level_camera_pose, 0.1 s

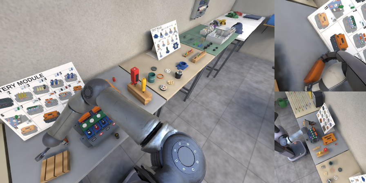R -415 628 205, 1 100 -1, -73 1 69, 66, tips 13 0 104, 20 78 105, 5 79 105, -8 34 55. Base. Head -48 49. Camera 643, 0 75 66, 100 0 0
R396657301501600499427501569066t500500500i500500500m500500500r500500500 B500500500 E500500

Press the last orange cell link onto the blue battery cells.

R396657301501600499427501569057t500506500i500495500m500495500 E501500
